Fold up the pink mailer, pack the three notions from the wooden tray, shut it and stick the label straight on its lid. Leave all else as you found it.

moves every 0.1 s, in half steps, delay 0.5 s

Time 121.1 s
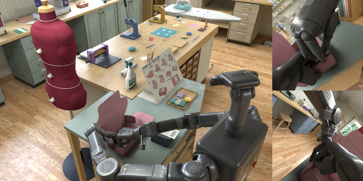C536 R475752469467593517407465514000t513547620i523553626m503551625r488551622l473553609e579736498 L465765475506600495438500421003t514461623i519443625m504443624r488445620l472445609e472706390

R501524503t503505497i498488495m501494497
R501528503t505518490i498481491m501490495
R501530503t506523487i497479489m501489494
R501530503t505518492i498480491m502491496r500496500l500496500
R501532503t505513495i500483493m503493497
R503532503t504507498i498486494m502494498
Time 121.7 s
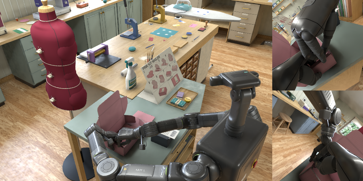C536 R475752469467593516407465514000t513547620i522552626m503551625r488551622l473553609e579736498 L465765475506600495438500421003t514461623i519443625m504443624r488445620l472445609e472706390

R503534503t502502500i498487495m501494498
R503536503t502496502i500488496m501496499
Rt503492504i502490497m502497500
hold
hold
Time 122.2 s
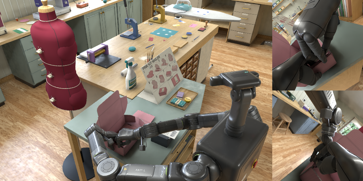C536 R475753469466593516408464514000t514551618i521552626m504551625r487548622l473550609e579737498 L465765475506600495438500421003t514461623i519443625m504443624r488445620l472445609e472706390

R503484503t501492504i498492497m500498499
R508438507t501490505i499496499m500501500r500503500l499503501
R534428529494506494500t501486504i499506500m500508499r500511500l499512501
R571454557488512491500t502480503i500516500m499520502r499522502l500520500e537486550
R583476577486514491500t502476503i500522500m500519500r500522500l500518500
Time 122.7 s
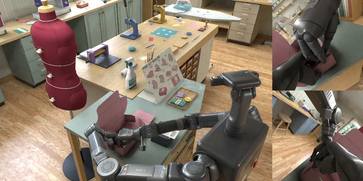C536 R475753469465592517408463514000t514551619i523553626m504550625r488547622l473549609e579737498 L465765475506600495438500421003t514461623i519443625m504443624r488445620l472445609e472706390

R574482589487514489500t500479501i499521499m500518500r500520499l500518500
R556488597485514488500t500481500i499521499m501515499r501518499l500516500
R539492603485514488500t500484500i499517499m500516500r500516500l501515500
R530496611487514489500r500510500
R526500611487514489500
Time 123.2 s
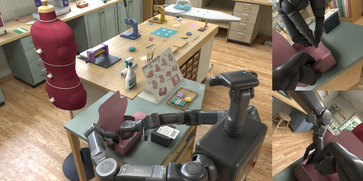C536 R485742477473595513407470521014t515532624i522559627m503563626r487563623l472564610e585733507 L465765475506600495438500421003t514461623i519442625m504443624r488445620l472445609e472706390

R521508612486514491500m500502500l500503499e530478528
R516516610486514491500
R510530608486514491500
R502548594486514491500
R500574564489514490500
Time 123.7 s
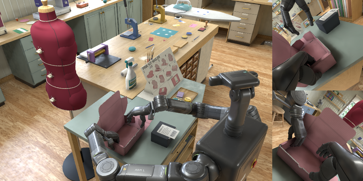C536 R497740505484599503408484536064t515507624i521587625m504586626r487587622l473587610e597729517 L465765476506600495438500421003t514461623i519442625m504443624r488445620l472445609e472706390

R497590526491512490500 Lt503468484m500509495
R487574489493508495500
R474542461498504499500
R468522446
R466512441
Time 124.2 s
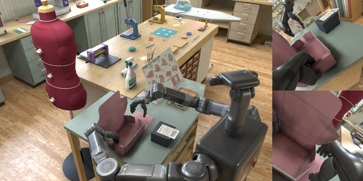C536 R500750532493599490413498549066t515506624i521588625m504587626r487588622l473590609e600727519 L465765476506600495438500421003t514461623i519442625m504443624r488445620l472445609e472706390

R468504442
R470500449
R468500459i501500501 Lm501508496
R468500469t502499500
R479500482i501500500
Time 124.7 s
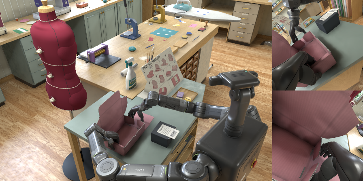C536 R494764526496599486416504554066t514506624i520588625m504587626r487588622l473590609e594732513 L465765476506600495438500421003t514461623i519442625m503443624r488445620l472445609e472706390

R493498491
R514498490m501501500
R530498483e524508511
R529498491
R518498502i499500500
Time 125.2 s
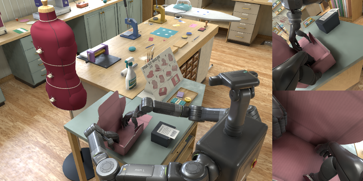C536 R485765515496599486416504554066t515507624i521588626m503587626r487588622l473590609e586732508 L465765475506600495438500421003t515461623i519442625m503444624r488446620l472445609e472706390

R510494525t500498500
R510488544
R519476554t499498500
R529464555i500501500
R534442548
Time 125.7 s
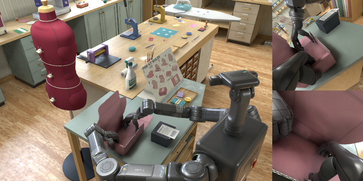C536 R489765513495599487416503554066t516507625i521587625m504588626r487588622l473590609e590733509 L465765476506600495438500421003t515461623i519442625m503443624r488445620l472445609e472706390

R536432536t500501500
R524452521
R509484505
hold
hold
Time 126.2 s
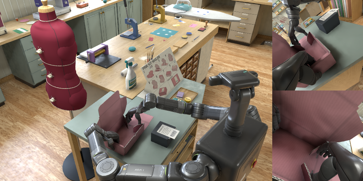C536 R494759525496599487416503554068t515505625i520587625m504588626r487588622l473590609e594729515 L465765476506600495438500422003t515461623i519442625m503443624r488445620l472445609e472706390

hold
hold
hold
hold
R534486517501486509500t500505500i501494500m500494500r500495500l500494500 L501498498500502500500
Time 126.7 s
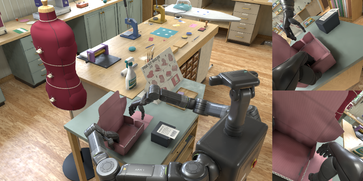C536 R498752529495599487416503554067t515506625i520588625m504588626r487588622l473590609e596727517 L465765476506600495438500421003t515461623i519442625m503443624r488445620l472445609e472706390

R571472534501472520500t500510500i501489500m500489500r500489500l500488500 L501498498500504500500
R588468545502466524500t500511500i500488500m500488500r500488500l499488500 L504498499500504500500t502469484i501520492r500503499
R586470544503466522500t500511500i500490500m500489500r500489500l499496500 L506498500500504500500
R584476543501466522500t500504500i500495500m500494500r500495500l500496500 L503498499500504500500
R584484543501466522500t499503500i500497500r500497500 L501498496500504500500i502521491
R584496545503466522500t500499500 L501498496500504500500
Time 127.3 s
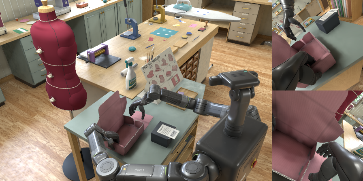C536 R502750531492599487412499548061t515508625i521584625m504585626r487585622l473585609e605728520 L465765475506600495437500422003t515460623i519442625m503443624r488445620l472445609e472706391

R580510544503466522500t500507498i500496499m500497499 L503498497500504500500t501469484i503522490r500503499
R567534537501466522500t500503500i500499500m500499500 L503498499499504502500
R549554528501468522500t500506499i500497499m500499499 L501498498499504502500t502469484i504523490
R527554518500474517500t500499500i500501500m500501500 L499498497502506501500
R511540506500484511500t500499500 L499498496
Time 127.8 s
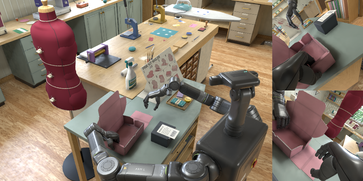C536 R525744543476596484404479517038t515519625i521572625m504572626r487573622l473575609e631730524 L465765475506600495434500425003t514460623i517441625m503443624r488446620l472445609e472706391

R503520499502492505500i500502501 L501498496500502500500
Li502522490
hold
hold
Li504523489
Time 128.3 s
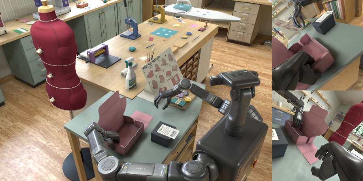C536 R538755551464590476408461491032t515524624i521570625m504571625r487572622l473575609e636735520 L465765475506600495431500428003t514461623i518441625m503444624r487447620l472445609e473706392

hold
R499498497 L501498496
Li501521491
hold
R501496498
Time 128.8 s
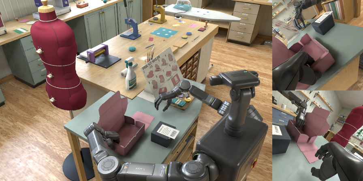C536 R538757551463590477409460489034t515523624i521572626m504571625r487572622l473575609e636736520 L466765475506600495431500428003t514461623i516442625m503444624r487447620l472445609e473706392

hold
Li502522490
R503498499 L502498501 B500500501
R510498502500502500500 L506498506500502500500i501521491 B500500504
R519498505500504500500 L510498514500504500500i497516493 B500501508
R529496508500506500500 L513498522500506500500i495511496r501504498 B500501513
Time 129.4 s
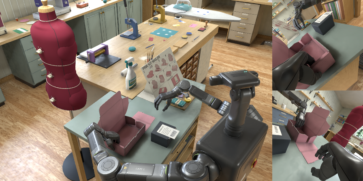C536 R538756551463590477409460489034t515522624i521572626m504571625r487572622l473575609e636736520 L466765475506600495431500428003t514461623i517442625m504444624r487446620l472445609e473706392

R535498510500506500500 L518498528500508500500i493508497l504502499 B500501516
R540498514500506500500 L520498533500508500500i496514494l504502499 B500501518
R543498516500508500500 L521500537500508500500i497516493l502502499 B499501520
R541498515500508500500 L521498537500508500500i498518493l499500500 B499501520
R541498515500508500500e539490499 L521498535500508500500 B500501520
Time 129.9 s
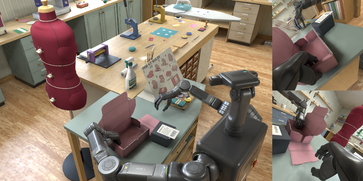C536 R538756551463590477409460489034t515522624i521572626m504571625r487572622l473575609e636736520 L466765475506600495430500428004t514462624i524443625m504443624r487444621l472445609e474707393

R538498514500508500500 L518498532502506501500 B500501518
R533498510500506500500 L516498527501506503500 B500501516
R525496507500504500500 L512498519 B500501513
R518496504 L508498513500502500500 B500501509
R508498501501502498500 L504498506500502500500
